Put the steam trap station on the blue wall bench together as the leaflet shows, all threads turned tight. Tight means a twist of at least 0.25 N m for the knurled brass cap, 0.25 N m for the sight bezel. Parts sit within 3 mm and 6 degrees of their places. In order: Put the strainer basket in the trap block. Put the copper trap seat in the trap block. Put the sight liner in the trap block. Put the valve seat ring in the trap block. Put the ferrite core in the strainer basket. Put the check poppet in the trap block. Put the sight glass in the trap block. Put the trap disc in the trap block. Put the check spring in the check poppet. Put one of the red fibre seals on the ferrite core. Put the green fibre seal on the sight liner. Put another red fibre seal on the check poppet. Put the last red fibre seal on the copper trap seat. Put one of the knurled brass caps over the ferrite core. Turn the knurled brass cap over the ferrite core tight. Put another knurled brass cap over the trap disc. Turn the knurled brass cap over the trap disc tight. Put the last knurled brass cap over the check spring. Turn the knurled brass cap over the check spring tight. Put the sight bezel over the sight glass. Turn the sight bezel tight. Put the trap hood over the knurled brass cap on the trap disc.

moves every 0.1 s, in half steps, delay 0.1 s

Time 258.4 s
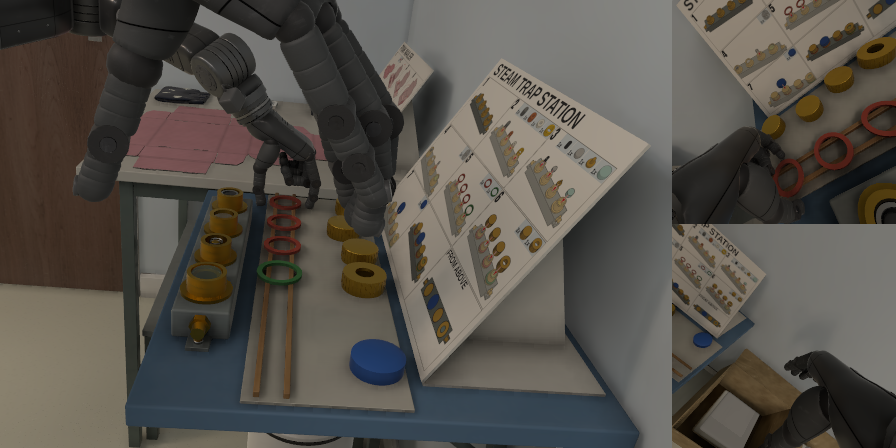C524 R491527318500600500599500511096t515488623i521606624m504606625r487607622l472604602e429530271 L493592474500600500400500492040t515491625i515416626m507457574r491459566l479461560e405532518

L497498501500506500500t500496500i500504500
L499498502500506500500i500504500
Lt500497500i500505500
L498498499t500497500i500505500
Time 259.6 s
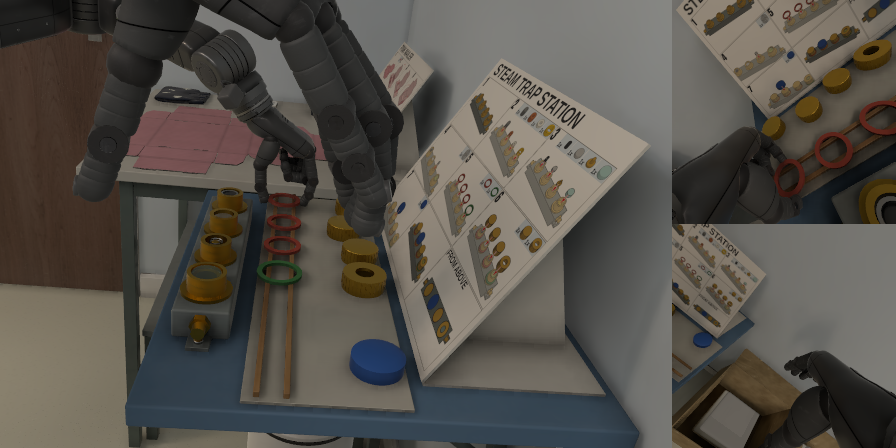C524 R491527318500600500599500511096t515488623i521606624m504606625r487607622l472604602e429530271 L493589474500600500400500493030t515485624i515424625m507456570r490460563l479461556e404529518

L453432445m500500497r500500497l500499498
L439440430
L432458423
L434480424m500499499r500499499l500499499e507476492
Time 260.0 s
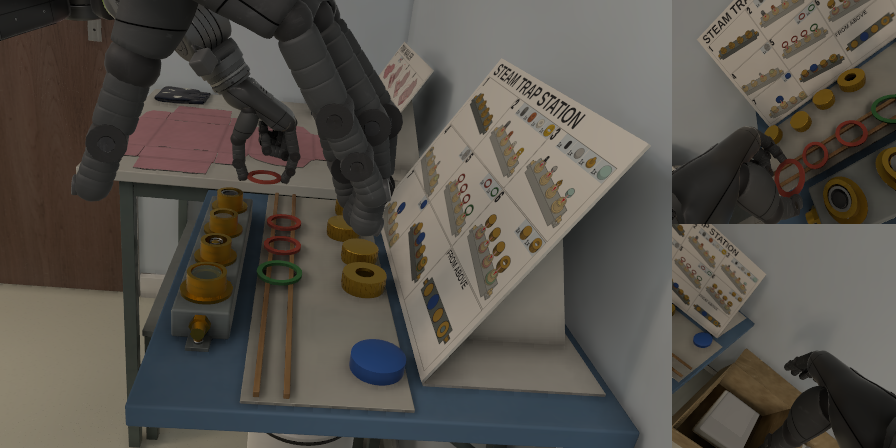C524 R491526318500600500599500511096t515488623i521606624m504606625r487607622l472604602e429530271 L482577462500600500400500492030t515485624i515424625m507456568r490460560l478460554e403525518

L443498435
L463512459
L483518482
L495514496
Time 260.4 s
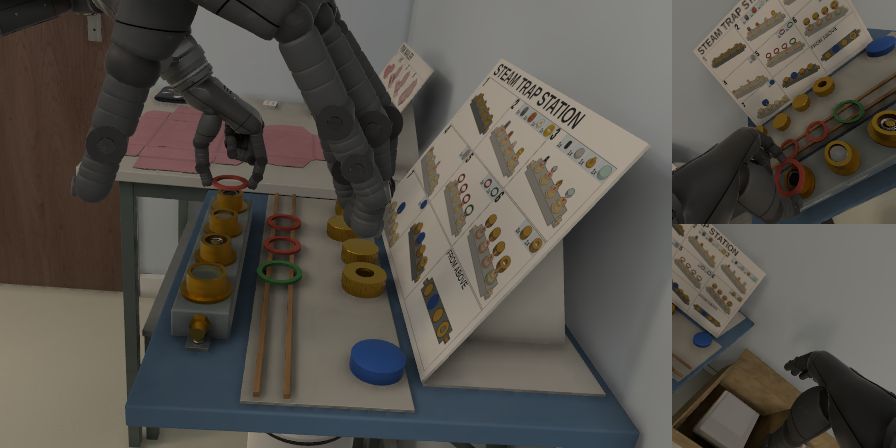C524 R491527318500600500599500511096t515488623i521606624m504606625r487607622l472604602e429530271 L474579452500600500400500492030t515485624i515424625m507456567r490459559l478459554e405523516

hold
hold
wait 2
L499498502
L503498505
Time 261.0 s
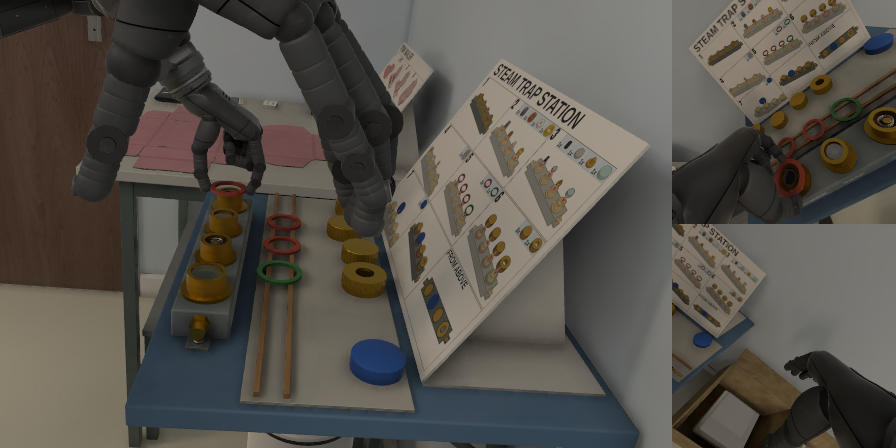C524 R491527318500600500599500511096t515488623i521606624m504606625r487607622l472604602e429530271 L474580452500600500400500492030t515485624i515424625m507456567r490459559l478459554e405524516

L501502504
L499506502
L498510499
L498510499
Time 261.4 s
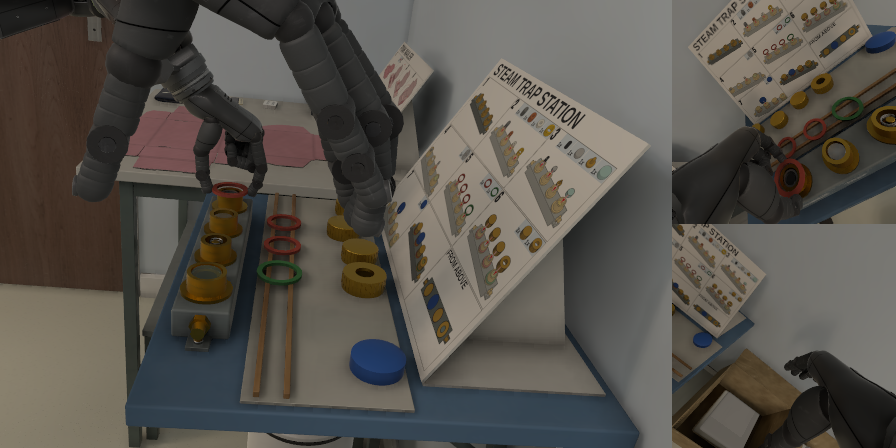C524 R491527318500600500599500511096t515488623i521606624m504606625r487607622l472604602e429530271 L475581453500600500400500492030t515485624i515424625m507456567r490459559l478459554e405524516

L497510501
L497508501
L497508501
L498508499
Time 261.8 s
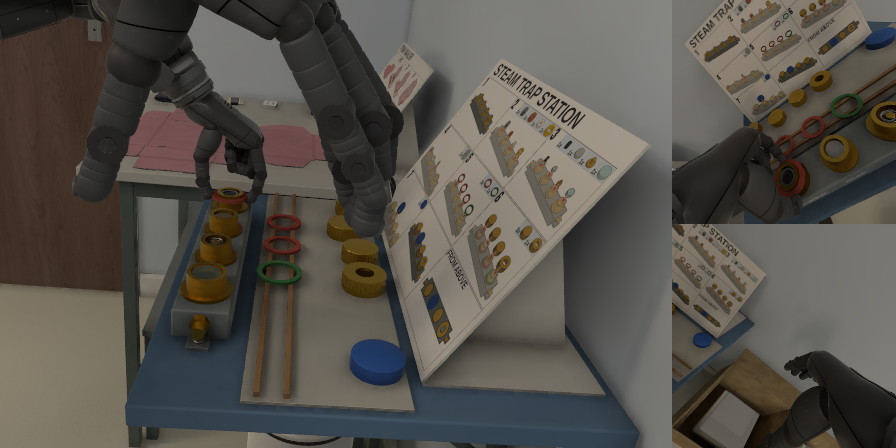C524 R491527318500600500599500511096t515488623i521606624m504606625r487607622l472604602e429530271 L475583453500600500400500492030t515485624i515424625m507456567r490459559l478459554e405525517

L498510499
L498508499
L497506501
hold
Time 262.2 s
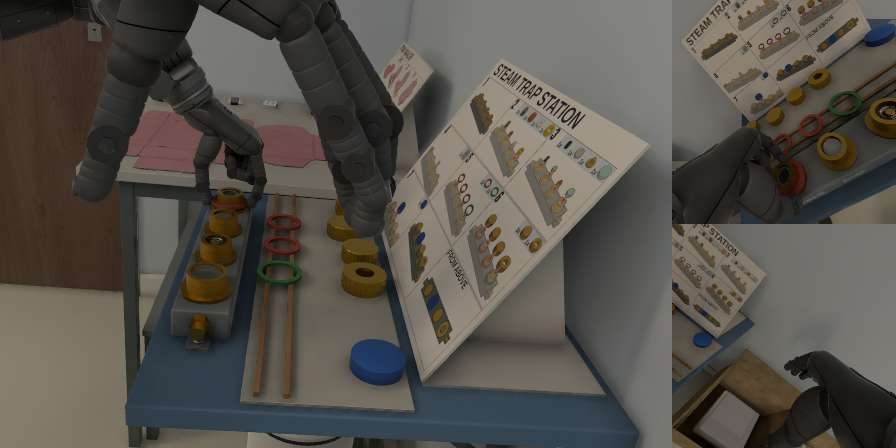C524 R491527318500600500599500511096t515488623i521606624m504606625r487607622l472604602e429530271 L475585453500600500400500492030t515485624i515424625m507456567r490459559l478459554e406526517

hold
hold
L498498499500504500500t500497500i500503500
L498498499500506500500t500501500i500501500
L497498501500506500500i500499500
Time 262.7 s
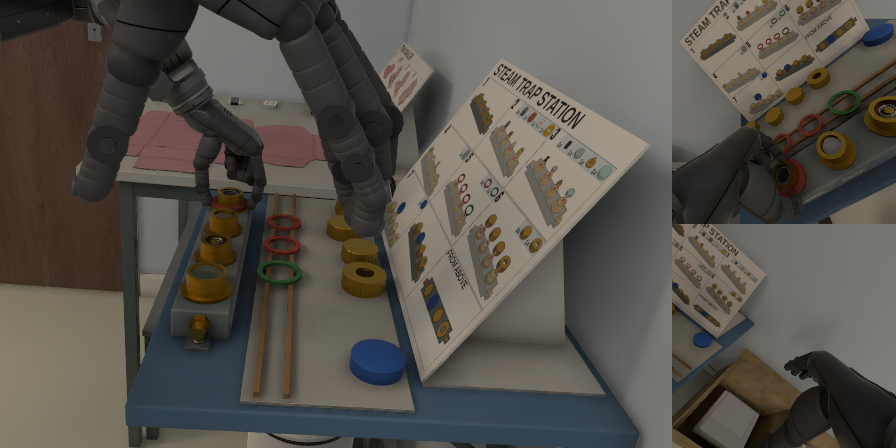C524 R491527318500600500599500511096t515488623i521606624m504606625r487607622l472604602e429530271 L475585453500600500400500494031t515486624i515424626m507456567r490459559l478459554e405526517

L497494501t500502500i500498500
L498476499500498500500t500502500i500498500
L501456496t500503500i500497500
L515446473501512498500t500508500i500491500m500501503r500500502l500500502
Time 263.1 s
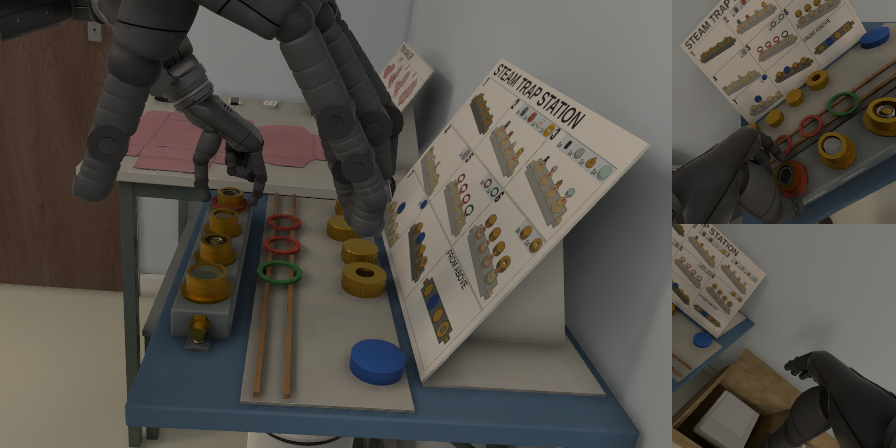C524 R491527318500600500599500511096t515488623i521606624m504606625r487607622l472604602e429530271 L475581453500600500400500494035t515488624i515421626m507456567r490459559l478459554e405525517

L530448447500532500500t500506500m500501505r500502503e531470474
L544466422500544500500i500494500m500501505r500502503e553472458
L552486410500546500500m500500504r500501503l500500502
L554504404498546499500
